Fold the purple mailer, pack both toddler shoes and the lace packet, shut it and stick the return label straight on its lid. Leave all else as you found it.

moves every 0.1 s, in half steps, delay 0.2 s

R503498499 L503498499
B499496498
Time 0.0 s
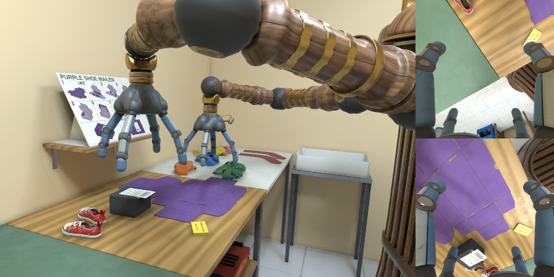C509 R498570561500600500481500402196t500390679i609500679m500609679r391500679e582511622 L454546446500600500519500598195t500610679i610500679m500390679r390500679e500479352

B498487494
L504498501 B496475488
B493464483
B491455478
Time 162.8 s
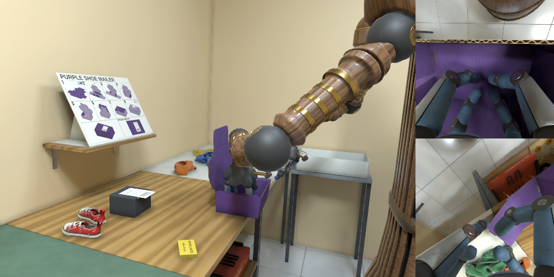C509 R582608615471595507408470524015t500500679i534500632m500534632r466500632e688519665 L532614552510595529545522413028t500523678i525500679m500476679r475500679e532536429

R456524512
R451500513
R466476507
R480456495500498500500
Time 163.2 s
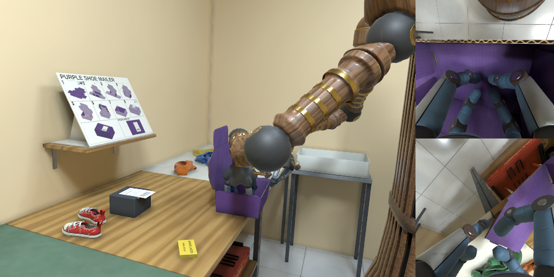C509 R575614617470595510410469530015t500500679i534500632m500534632r466500632e684526662 L532614552510595529545522413028t500524678i525500679m500476679r475500679e532536429

R484438486500490500500 Lr491506504
R482432479500480500500
R485442476500472500500
R486454474500468500500
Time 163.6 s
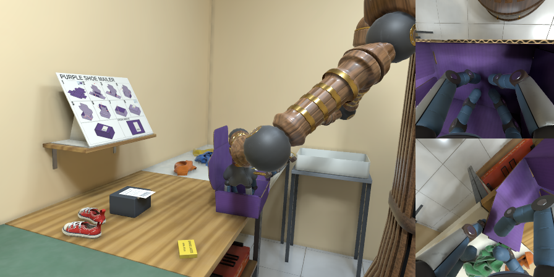C509 R570602615470595507408469523016t500499679i534500632m500534632r466500632e677521667 L532614552510595529545522413028t500524678i525500679m500476679r475500679e532536429

R486458474500466500500
R486460472500468500500
R486464468499472502500
R484470465499476504500t500501499e468472514
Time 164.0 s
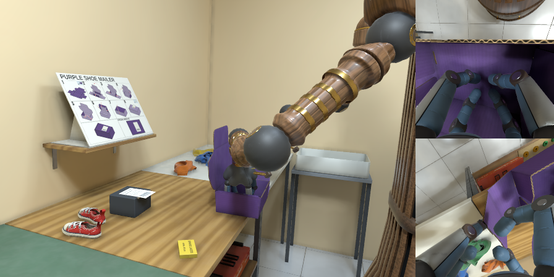C509 R567593610469595501405469502016t500499679i534500632m500534632r466500632e672514671 L532614552510595529545521413028t500524678i525500679m500476679r475500679e532536429

R484470467501478504500
R481470462500476506500t500502499 Lt500512505
R475468443497472508500
R466468427497468508500
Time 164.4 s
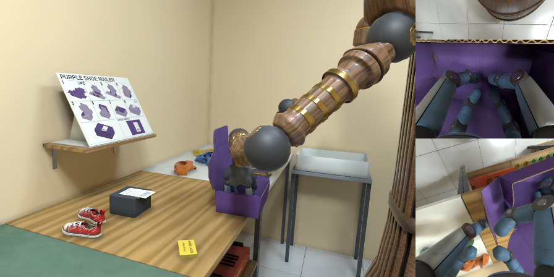C509 R563586603467594495407467484016t500499679i534500632m500534632r466500632e664507674 L532614552510595529545521413028t500524678i525500679m500476679r475500679e532536429

R459478416497466508500
R460492414495470509500
R466506427495484509500e444528483
R471520442495496509500e463540477
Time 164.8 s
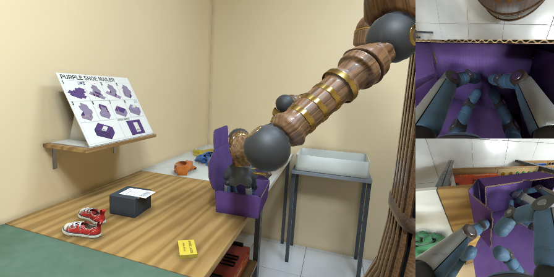C509 R555581586464592484416461462015t500500679i534500632m500534632r466500632e651506675 L532614552510595529545521413028t500524678i525500679m500476679r475500679e532536429

R478538446495500509500
R486544455497500509500
R495528473
R501502496t500499500
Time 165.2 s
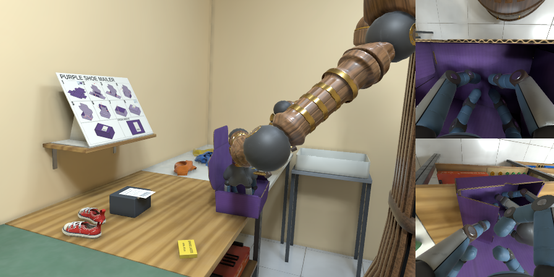C509 R549588572459589479421454460013t500502678i534500632m500534632r466500632e641518668 L532614552510595529545521413028t500524678i525500679m500476679r475500679e532536429

R510472527501500496500
R517454550502500494500t500498501
R520466558502500494500t500497502
R520486560502500494500
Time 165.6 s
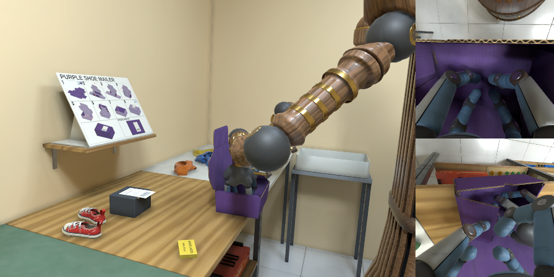C509 R550585575460589480420455460013t500502677i534500632m500534632r466500632e642516669 L532614552510595529545522413028t500524678i525500679m500476679r475500679e532536429

R520494560502500494500t500498501
R521498562502500494500
R525512574504500493500e546452520
R526526585504500493500e547450518
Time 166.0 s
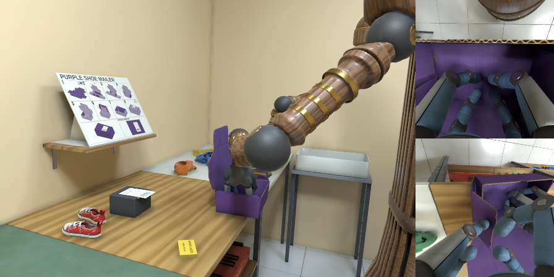C509 R554581589463591481418459459016t500499679i534500632m500534632r466500632e651505675 L532614552510595529545522413028t500524678i525500679m500476679r475500679e532536429

R520528585503500492500t500501500
R513518580503500491500
R511490573506500487500 Lr490506504
R513464566510500484500
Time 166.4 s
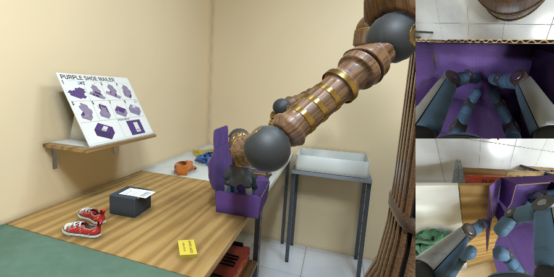C509 R559587608468593483416464458016t500499679i534500632m500534632r466500632e662495679 L532614552510595529545522413028t500524678i525500679m500476679r475500679e532536429

R517448561510500482500
R517448550508500484500
R508468526
R502490505
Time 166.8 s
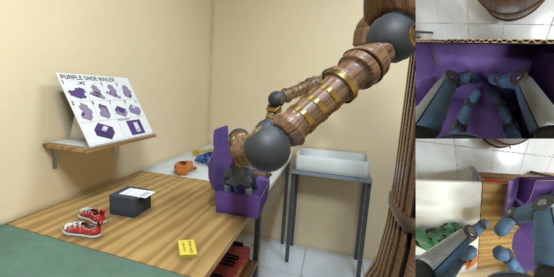C509 R563577624480597490413478456015t500500679i534500632m500534632r466500632e663477682 L532614552510595529545521413028t500524678i525500679m500476679r475500679e532536429

R501500498
hold
hold
hold
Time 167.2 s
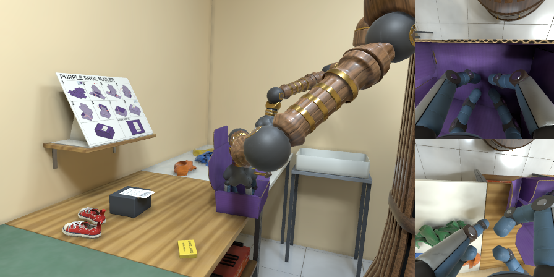C509 R564576625481598490413479456015t500500679i534500632m500534632r466500632e663476682 L532614552510595529545521413028t500524678i525500679m500476679r475500679e532536429

hold
R499500496
hold
Lt500513505
hold
R501498498
Rt500493503i502500506m500501506r498500506
Rt500470510i514500528m500513528r486500528
Rt500431511i544500545m500543545r457500545
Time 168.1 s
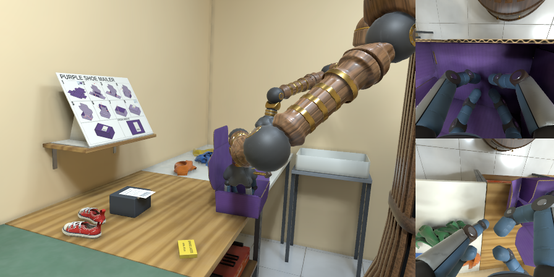C509 R564576625481598490413479456015t500500679i534500632m500534632r466500632e662476682 L532614552510595529545521413029t500524678i525500679m500476679r475500679e532536429

Rt500407499i564500539m500563539r437500539
Rt500422490i561500519m500561519r439500519
Rm500537503r463500503
Rt500483493i516500498 Lt500512504
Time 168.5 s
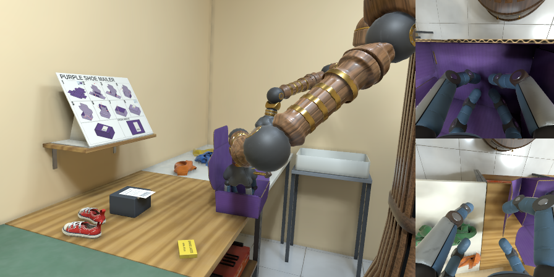C509 R564576625481598490413479456116t500436691i572500676m500571676r429500676e662476682 L532614552510595529545522413029t500524678i525500679m500476679r475500679e532536429

Rt500494497m500506499r495500499
Rt500497499 Lt500512505
Lt500511505
R501500498t500503500i499500500m500498500r501500500
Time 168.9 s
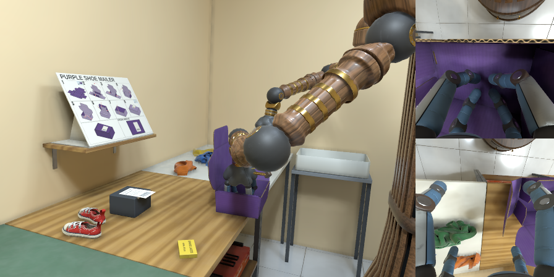C509 R564576625481598490413479456196t500390679i609500679m500609679r392500679e662476682 L532614552510595529545522413029t500525678i525500679m500476679r475501679e532536429

R499514521500500494500t500507500i495500500m500494500r505500500 Lr490505504
R496532549496500486500
R493546563493498483500t500504500i495500500m500495500r505500500e475504500 Lt500511505
R496554562493498483500t500503500i495500500m500495500r504500500e471514499
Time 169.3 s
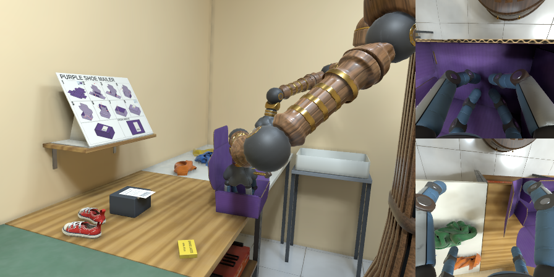C509 R564578627483598490412480456195t500393679i608500679m500607679r393500679e662476682 L532614552510595529545522413029t500524678i525500679m500476679r475500679e532536429

R497564541496500488500t500503500r504500500e473528497
R499574515i496500500m500497500r503500500
R495550484500500500500t500503500i497500500m500497500r503500500
R488508456495500502500t500503500i496500500m500497500r503500500
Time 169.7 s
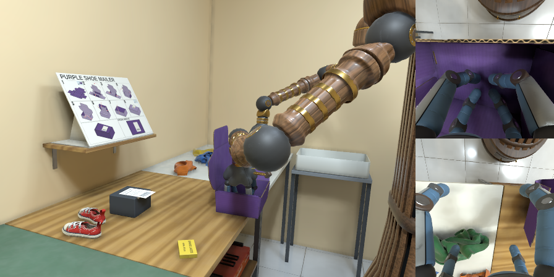C509 R563593640495599484411489456181t500399679i600500679m500600679r400500679e656482681 L532614552510595529545522413029t500524678i525500679m500476679r475500679e532536429

R482486441494500504500t500504500i496500500m500496500r504500500 Lt500510505
R481484439492500504500t500503500i496500500m500496500r504500500 Lr490504505
R480480440t500503500i496500500m500495500r504500500e470506496
R481476445502500501500t500504500i496500500m500495500r504500500e458490498
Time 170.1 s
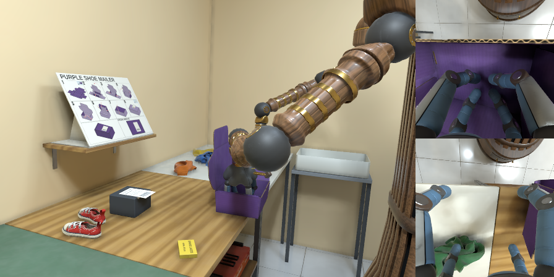C509 R560596632494598481411486457175t500402679i596500679m500597679r403500679e654486681 L532614552510595529545522413029t500524678i525500679m500476679r475500679e532536429

R481472445504500499500i496500500m500495500r504500500 Lt500511505
R483472444504500499500t500504500i496500500m501495500r504500500
R483474444504500499500t500508500i496500500m501495500r504500500
R483474445503500497500t500504500i496500500m500495500r505500500 Lr489505504
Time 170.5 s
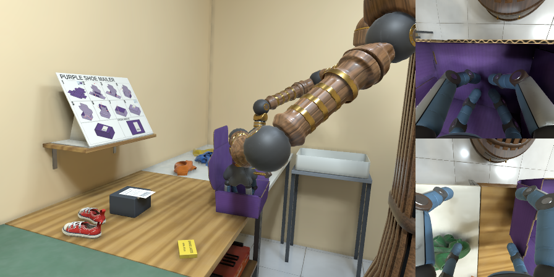C509 R556591620493598481411486457164t500407679i592500679m499591679r408500679e646485680 L532614552510595529545522413028t500524678i525500679m500476679r475500679e532536428

R482480447505500498500t500508500i496500500m500495500e441494488
R483490450507500498500t500502500i495500500m500495500r505500500e439490488
R485494451507500498500t500507500i495501500m500495500r505500500e438498483
R486494453508500496500t500507500i495501500m500495500r506500500
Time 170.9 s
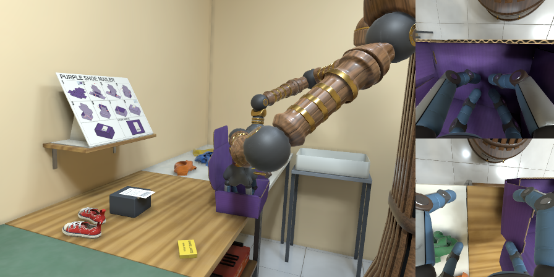C509 R552585607495599485411489456150t500415679i586499679m500584679r413500679e631483678 L532614552510595529545521413028t500524678i525500679m500476679r475500679e532536429

R485496452510500497500t500509500i495501500m500495500r505500500
R485496452510500497500t500507500i494501500m500495500r506500500
R485504457507500498500t500506500m500495500r505500500
R488516462507500498500t500505500i495501500m500495500r506500500 Lr489505505
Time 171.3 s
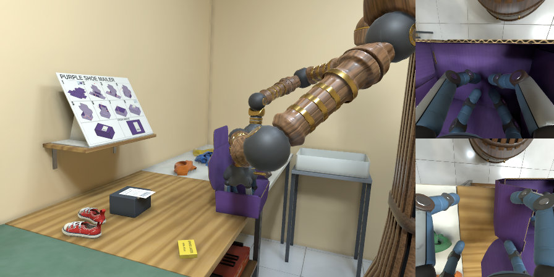C509 R549585598497600491411493456138t500422679i580499679m500579679r419500679e621483674 L532614552510595529545521413028t500523678i525500679m500476679r475500679e532536429

R490522467507500498500t500505500i495501500m500495500r505500500
R490524467504500499500t500503500i494501500m500495500r506500500e456514474
R490524467504500499500t500504500i495501500m501495500r505500500
R490524467507500498500t500505500i495501500m501495500r506500500
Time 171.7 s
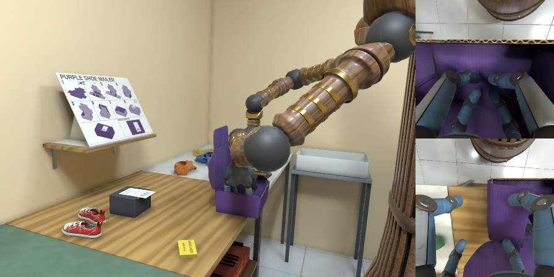C509 R546588589499600497410498456123t500430679i573499679m499573679r426500679e608486667 L532614552510595529545521413028t500524678i525500679m500476679r475500679e532536429

R493524472i495501500m501495500r505500500
R496524482t500505500i495500500m501495500r505500500
R498524489t500505500i495500500m501495500r505500500
R499524491t500505500i495500500m501495500r505500500
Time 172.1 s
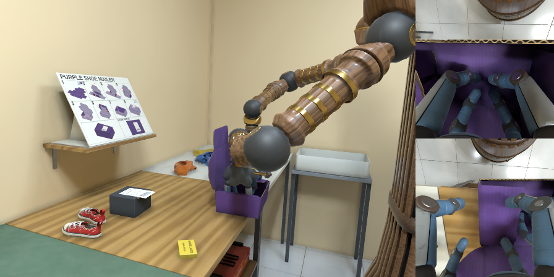C509 R544594583500600500410500456112t500435679i567500679m499566678r432500679e601490663 L532614552510595529545522413028t500524678i525500679m500476679r475500679e532536429

R499526491t500505500i495501500m501495500r505500500 Lr489506504
R498526489t500503500i495501500m501496500r505500500
R499518491r505500500
Rt500504499i495500499m500496500r505500499
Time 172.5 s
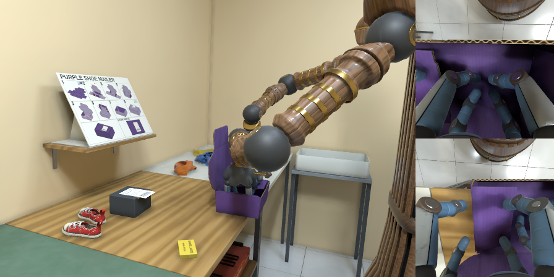C509 R543598581500600500410500456102t500440679i562500679m500561678r437500679e600493661 L532614552510595529545522413028t500524678i525500679m500476679r475500679e532536429

Rt500508498i490500498m500490498r510500498
Rt500499500i499500500m500499500r501500500
Ri502500501m500501501
Ri505500502 Lt500512504
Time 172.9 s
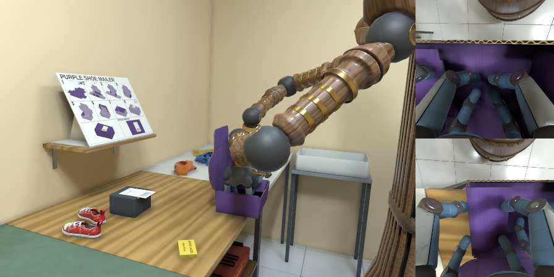C509 R543601580500600500410500456094t500444678i556500678m500557678r443500678e599495660 L532614552510595529545522413028t500523678i525500679m500476679r475500679e532536429

Ri504500502m500504502
Rt500501500i500500501m500500501r501500500
R499508502t500502500i497500500m500497500r503500500 Lt500512505
R501518504t500507499i488500497m500488497r511500498e495502496
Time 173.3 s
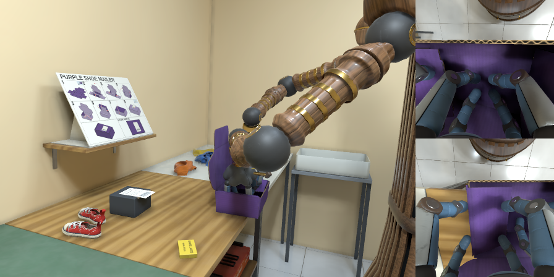C509 R543601580500600500410500456097t500442679i558500679m500558679r442500679e599495660 L532614552510595529545522413029t500524678i525500679m500476679r475500678e532536429

R501522504t500516496i475500493m500476493r523500494e497506497 Lt500511505r489506505
R501522504t500523493i467500488m500467488r531500489
R503524503t500523492i467499487m499468487r534501486
R504524501500498500500i481499493m499482493r527502489
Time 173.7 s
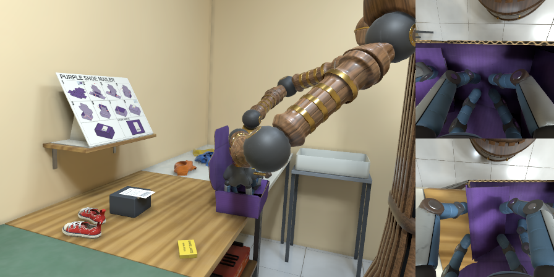C509 R543604581500600500410500456081t500448678i549500677m501549677r450499677e599496660 L532614552510595529545522413029t500524678i525500679m500476679r475500678e532536429

R503520497t500516495i491498499m498491499r523503492 Lt500511505r488505505
R501518492t500508499i504497505m498504506r512503498
R501518492t500502502i509497507m498509507r504504501
R501518492t500497503i512497506m498511506r498505503 Lt500510505
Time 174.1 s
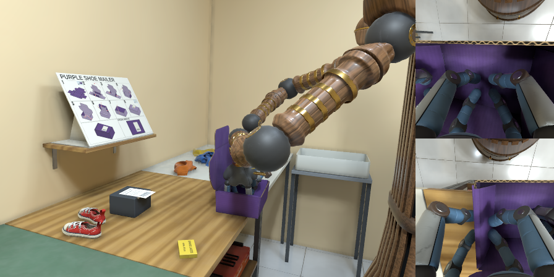C509 R543608584500600501411501455033t500468672i521500668m500521668r472496670e601498660 L532614552510595528545521413029t500524678i525500679m500476679r475501679e532536429

R502518494t500494503i509498504m500509504r494506504
R501516496i505499502m501505502r494506504
R503512499497500501500t500503499i493499497m501494497r503505499 Lr488504505
R501506503495500502500t500511495i480501490m501481490r517502491
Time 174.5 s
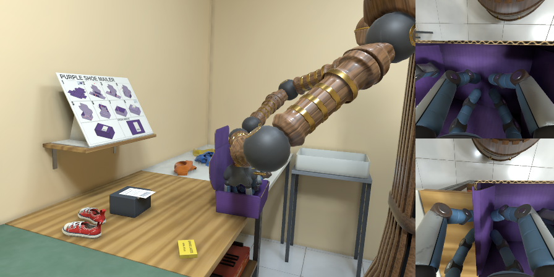C509 R543611583500600500411500455046t500466675i532499675m499532675r470497673e601500660 L532614552510595528545521413029t500524678i525500679m500476679r475500679e532536429

R502504505495500502500t500517492i473501485m500474486r526501486
R503504503495500502500i478501488m500480489r525501486
R503504503495500502500t500517492i480497490m496480490r527502486
R503502503493500502500i486495494m495485493r523504488
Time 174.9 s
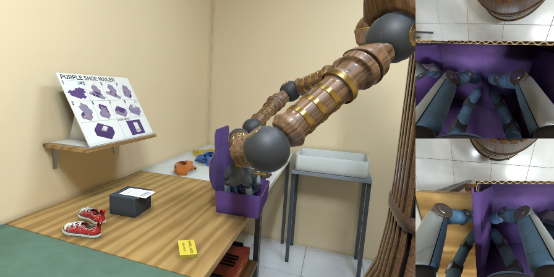C509 R544613584499600497411498455031t500471673i522502670m503521670r473497672e605502661 L532614552510595529545521413029t500524678i525500679m500476679r475500679e532536428

R504500501t500512495i490494496m495489495 Lt500510505
R503498499496498501500t500511496i491496498m497490497r520505490
R503498499495498502500i491495496m496490495r520505489
R504500501495500502500i490495495
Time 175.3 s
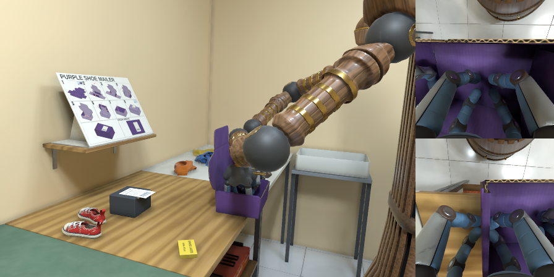C509 R544614585498600493410495456014t500480669i513501667m501513667r482497669e608502663 L532614552510595528545521413029t500524678i525500679m500476679r475500679e532536429

R504502501496500501500t500510494i490494494m495489493r520506487e509498505
R503500503496500501500e509498505
R505500504495500502500i489493493r519506486e514500507
R504500506493500502500i489492493m494488492r519507486
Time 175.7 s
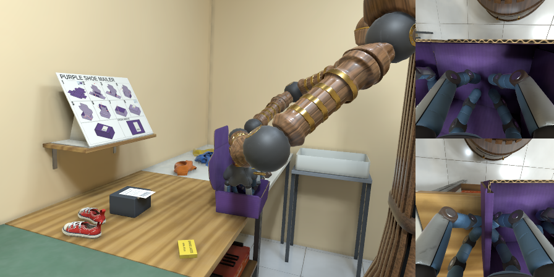C509 R544613586497599490411493456013t500481671i514501669m502513669r484497671e610502664 L532614552510595528545521413028t500524678i525500679m500476679r475500679e532536429

R504500506 Lr488505506
Ri489491493r520508486 Lt500511505
Ri489490493m493487492
Lr488505505
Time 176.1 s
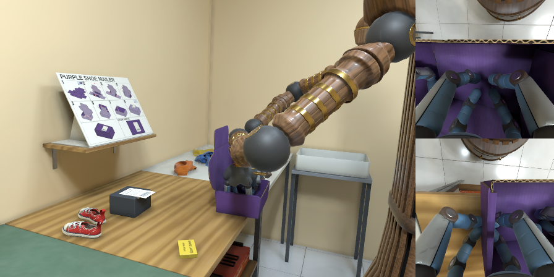C509 R544613586495599487411490456012t500482670i514502669m502514669r484497670e612502665 L532614552510595529545521413028t500523678i525500679m500476679r475500679e532536429

Ri489489493m492487492r520509485
hold
Ri489488493 Lt500510504
hold
Rm491487491r521510484
Ri490487493 Lr487504504
Rr521511484
Ri490486494m490487492
hold
Rr521512483
Ri490485493
Rm489487491r522512483 L503500499493498502500t500511504
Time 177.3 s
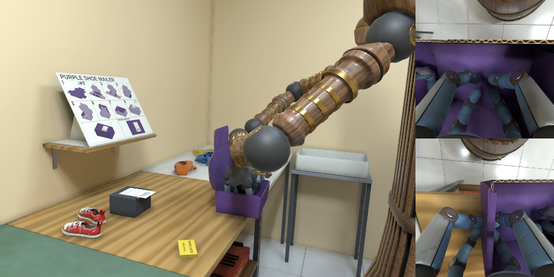C509 R544613586496599487411490456012t500482670i515501670m502514670r484497670e612502665 L532614552510595529545521413028t500523678i525500679m500476679r475500679e532536429

Ri490484493r522513483 L504458501474498508500
Rt500509494 L506414500464498513500t500512502i504500500m500495500r486503503
Ri491484495m489488493 L511394493464498513500t500506498i510500500m500490500r493498498e437434580
R504502499504500499500m488489493 L509404474471502511500t500507497i515500500m500485500r495496496e450436548
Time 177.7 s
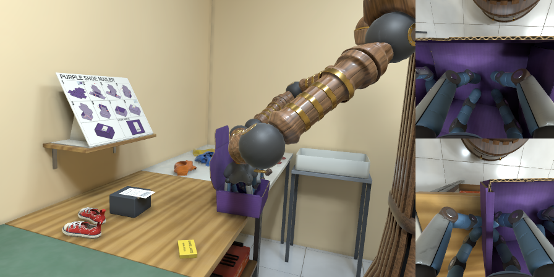C509 R544613586496599487411491456012t500482670i514500669m502513669r484497670e613502666 L532611552507598520545514412037t500533682i525500679m500476679r466504682e528533434

R502504494519500494500 L503426442485512506500t500509497i518500500m500482500r493496496e474450485
R501506492531500489500i492484494r522514482 L496452412496522501500t500513498i519500500m500481500r488498498e492460430
R498506489536498489500 L485478396498528499500t500516499i519500500m500481500r484499499e503464406
R499510489536498489500 L479492394498530499500t500517500i519500500m500481500r482500500e510462398
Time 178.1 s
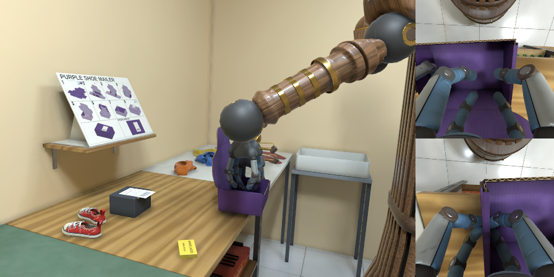C509 R545613587498600493411495456012t500482670i514500670m502513669r484497670e608501664 L533591545500600500541501409060t500541679i538500679m500462678r459501679e518521441

R499514491536500489500i492483494m487490493 L477496395498530499500t500518500i519500500m500481500r481500500e516458398
R501518492536500489500 L477496395498530499500i514500500m500486500e522456398
R501524492533500490500t500510494i483500489m497486491r517504488 L478498397498530499500t500507500e527456403
R503528492529500491500 L473498400498530499500e529450409
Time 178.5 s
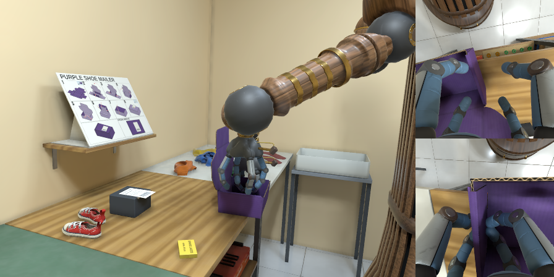C509 R544614586506598518411514456014t500480671i516500669m503513668r484496670e591498652 L529588522499600500520501402102t500562679i560500679m500440679r439500679e520512418

R504532495522500493500 L458498407499532497500
R504530495515502494500 L438498422498534499500
R506528496509502499500i484499491m496489494r517508489 L419498445498534499500
R507524498497502503500 L405498463498532499500
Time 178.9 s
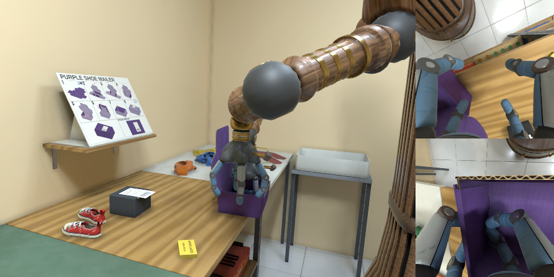C509 R544615586512592537413528460014t500477672i515501668m504511666r484492669e579500640 L522588499500600501495501400117t500568678i568500679m500432679r432500679e527501397

R508516501483502507500 L399500474500530500500
R509508503471502509500 L400500478499530502500
R509502505468502512500 L400498478499530502500e480470516
R507500504468502514500e572502563 L400498476499530502500
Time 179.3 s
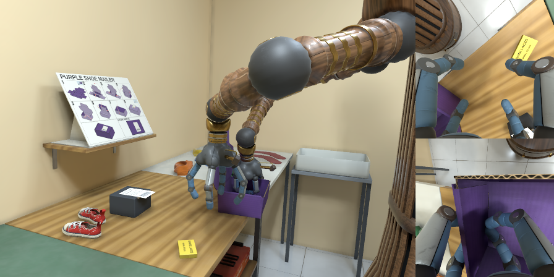C509 R544615586511595531412524458014t500477672i514501668m504511666r484492669e585499647 L499588489501600500467501406117t500569679i569500679m500432679r432500679e527491392

R507498504466502512500m496487492r516506490e575504558 L401498475499530502500
R505496504471502509500t500509495r515505491e567508544 L401500475501530503500
R503496503485500506500 L400500476501530503500
R502498501495500502500m496487491 L400500478499530502500
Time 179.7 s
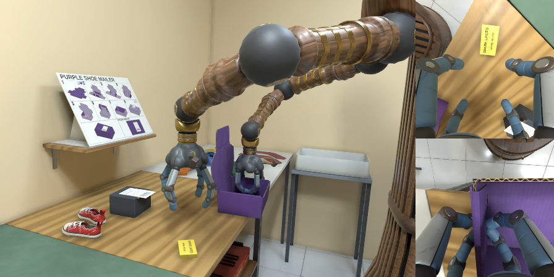C509 R544615586503600508411507455012t500481671i514502669m504512668r486495668e597500657 L478588484501600500448500415117t500569679i569500679m500432679r432500679e524486395

Rr514504491 L400504476499530502500
Rr514503491 L400508476499530504500
L402510477499530504500e473508554
L404512478499530502500e472512562
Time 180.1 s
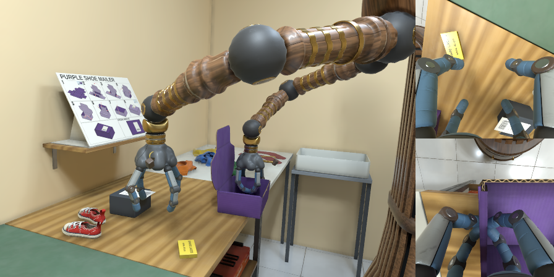C509 R545614586501600501411501455011t500482671i514502670m504512668r487495668e602500660 L455589478502600500429501429117t500569679i569500679m500432679r432500679e519486402

L402514477499530504500e471520573
L420514481499524504500e477520568
L461506491499512504500e486512542
L494502498e497508514
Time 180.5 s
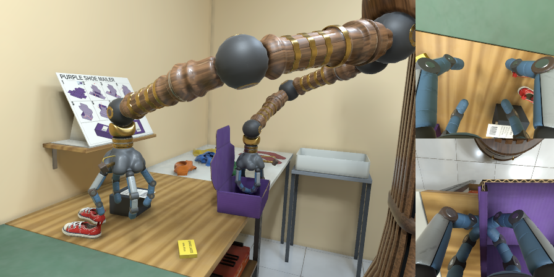C509 R545614586501600501411501455011t500482671i514502670m504512668r487495668e602500660 L432592473501600500414501448117t500569679i569500679m500432679r432500679e513489415

Rr514502491 Le501504504
hold
hold
L501500503500500500500
